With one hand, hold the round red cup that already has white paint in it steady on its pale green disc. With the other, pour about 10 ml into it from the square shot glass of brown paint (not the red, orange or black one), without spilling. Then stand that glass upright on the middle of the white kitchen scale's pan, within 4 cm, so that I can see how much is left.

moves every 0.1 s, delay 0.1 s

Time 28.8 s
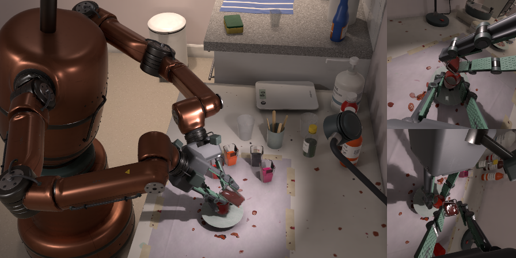C541 R511740464566573517562434542038e384713444 L508755468533570436412500453038e460716593

R498499502495499490500
hold
R499498501498500497500
R500499501499500498500
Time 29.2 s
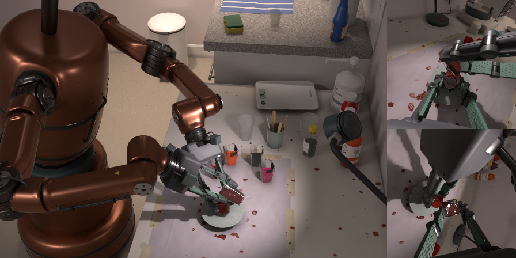C541 R511739464575565513553429546038e376713443 L508755468533570436412500453038e461716593

R500500501499500498500
hold
R499499501499500499500
R499498501499500499500
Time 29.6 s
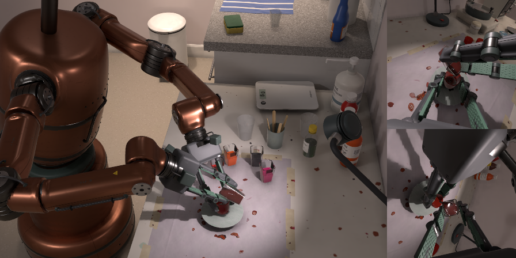C541 R511739464577563512551428547038e375713443 L508755468533570436412500453038e460716593

R499499501499500498500
hold
R500500500499500498500
R500499500
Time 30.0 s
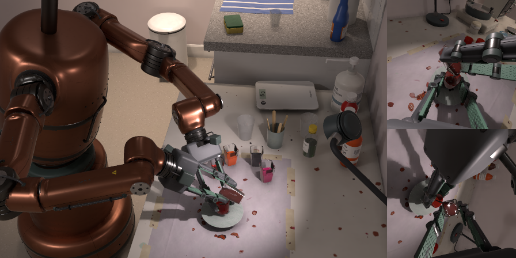C541 R510739465578562512550428548038e374713443 L508755468533570436412500453038e460716593

R500499501499500498500
hold
R499499501499500498500
hold
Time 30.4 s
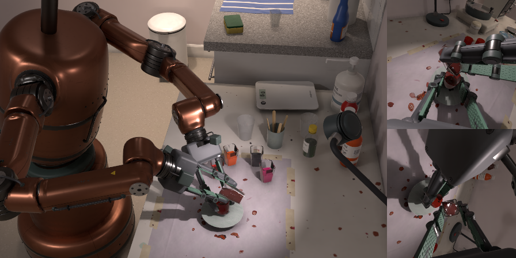C541 R510739465579560511549427548038e373713443 L508755468533570436412500453038e460716593

R499499500499500498500
hold
R500500501499500499500
R500499501499500499500
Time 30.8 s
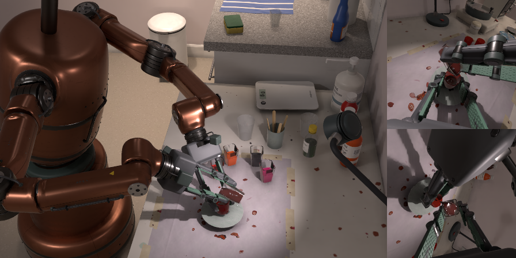C541 R510739464580559511547427549038e372713443 L508755468533570436412500453038e460716593

hold
R500499500501500501500
R501500500503500504500
R501500499505500509500
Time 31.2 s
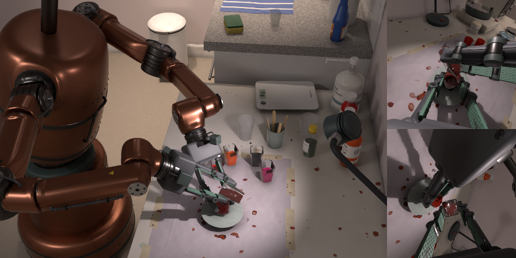C541 R510739465581558510547427549038e372713443 L508755468533570436412500453038e460716593

R501501499506500513500
R502500499507500515500
R502501499507500515500
R503501499507501515500
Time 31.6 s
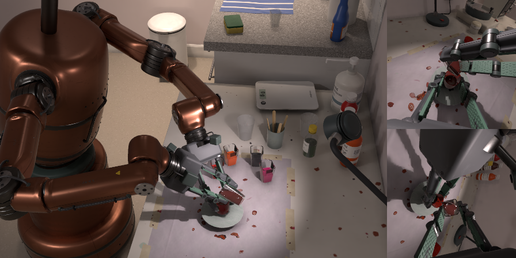C541 R511739464572568515556431545038e379713443 L508755468533570436412500453038e460716593

R502501499507501515500
R503500499507501515500
R503500499507500515500
R503500499506500512500
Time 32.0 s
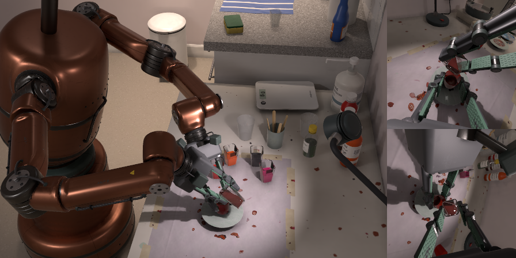C541 R512740464558579521569439539038e391714445 L508755468533570436412500453038e460716593

R503500500505500509500
R501499500502500505500
R500499500501500503500
hold
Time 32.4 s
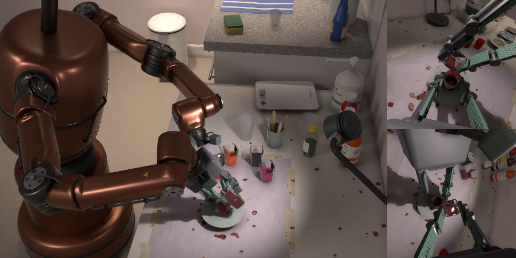C541 R513740463548584526576446535038e400715447 L508755468533570436412500453038e460716593

hold
hold
hold
hold
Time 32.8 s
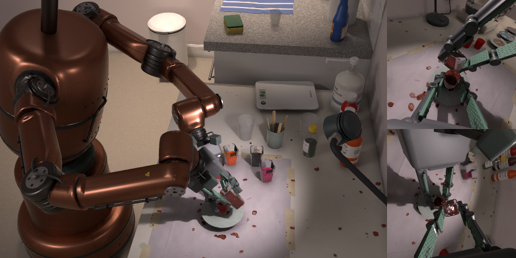C541 R513740463546585526577447535038e401714448 L508755468533570436412500453038e460716593

hold
hold
R500499501
hold
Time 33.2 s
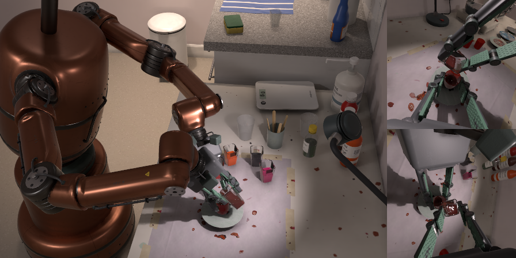C541 R513740463547585526577447535038e401714448 L508755468533570436412500453038e460716593

hold
hold
hold
R500499500
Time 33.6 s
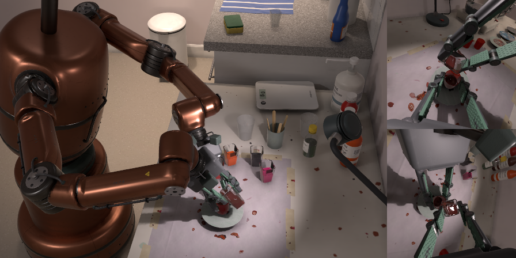C541 R513740463547585526577447535038e401714448 L508755468533570436412500453038e460716593

hold
hold
hold
hold
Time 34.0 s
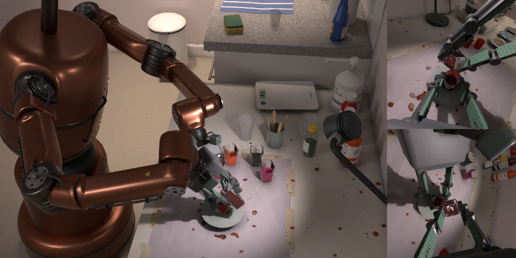C541 R513740463547585526577447535038e401714448 L508755468533570436412500453038e460716593

hold
hold
hold
hold
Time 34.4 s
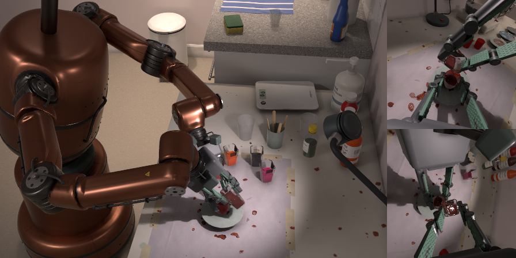C541 R513740463547585526577447535038e401714448 L508755468533570436412500453038e460716593

hold
hold
hold
hold
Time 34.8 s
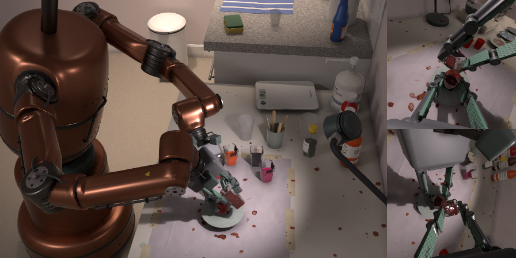C541 R513740463547585526577447535038e401714448 L508755468533570436412500453038e460716593

hold
hold
hold
hold
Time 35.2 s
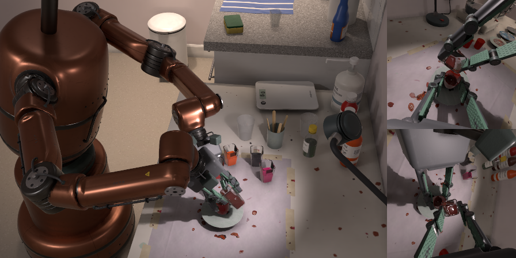C541 R513740463547585526577447535038e401714448 L508755468533570436412500453038e460716593

hold
hold
hold
hold
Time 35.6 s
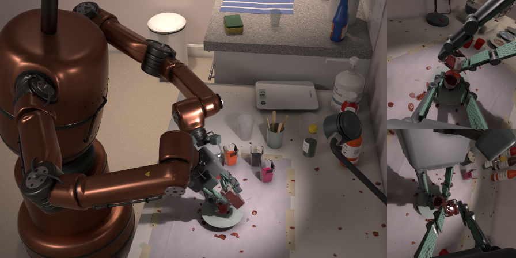C541 R513740463547585526577447535038e401714448 L508755468533570436412500453038e460716593

hold
hold
hold
hold
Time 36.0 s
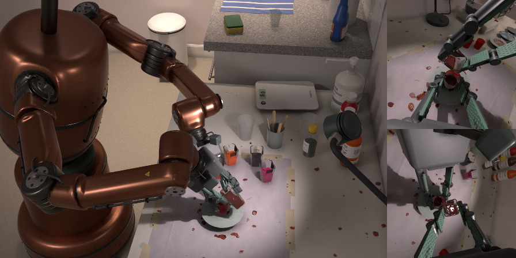C541 R513740463547585526577447535038e401714448 L508755468533570436412500453038e460716593

hold
hold
hold
hold
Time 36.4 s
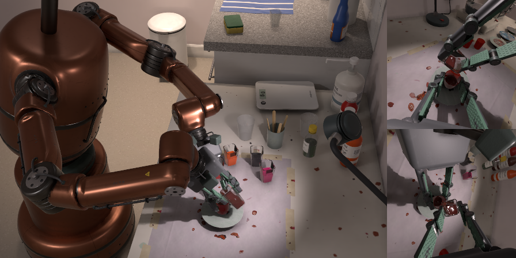C541 R513740463547585526577447535038e401714448 L508755468533570436412500453038e460716593

hold
hold
hold
hold
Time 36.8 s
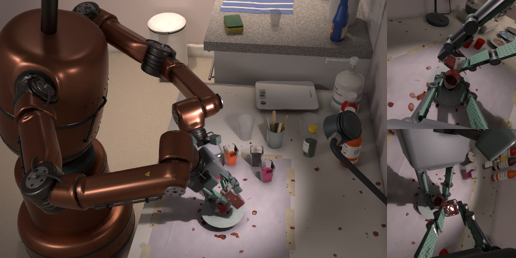C541 R513740463547585526577447535038e401714448 L508755468533570436412500453038e460716593

hold
hold
hold
hold
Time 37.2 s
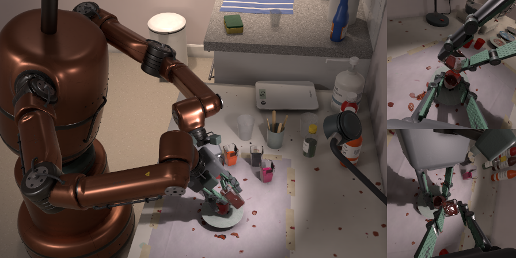C541 R513740463547585526577447535038e401714448 L508755468533570436412500453038e460716593

hold
hold
hold
hold
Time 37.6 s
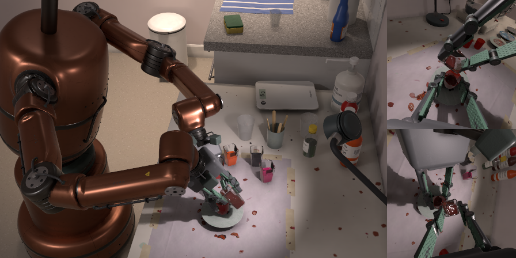C541 R513740463547585526577447535038e401714448 L508755468533570436412500453038e460716593

hold
hold
hold
hold
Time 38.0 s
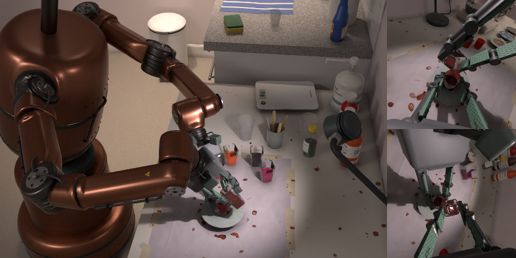C541 R513740463547585526577447535038e401714448 L508755468533570436412500453038e460716593

hold
hold
hold
hold
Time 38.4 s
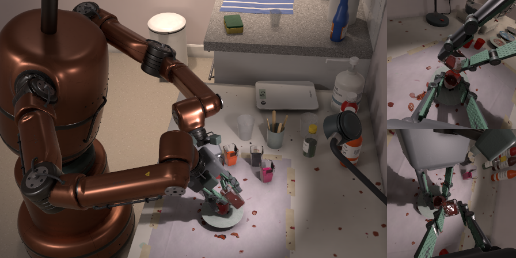C541 R513740463547585526577447535038e401714448 L508755468533570436412500453038e460716593

hold
hold
hold
hold
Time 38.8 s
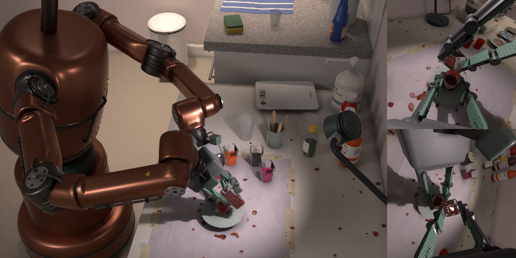C541 R513740463547585526577447535038e401714448 L508755468533570436412500453038e460716593

hold
hold
hold
hold
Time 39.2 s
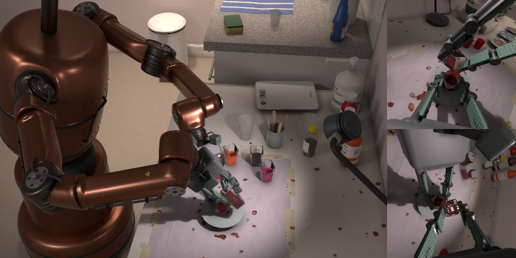C541 R513740463547585526577447535038e401714448 L508755468533570436412500453038e460716593

hold
hold
hold
hold
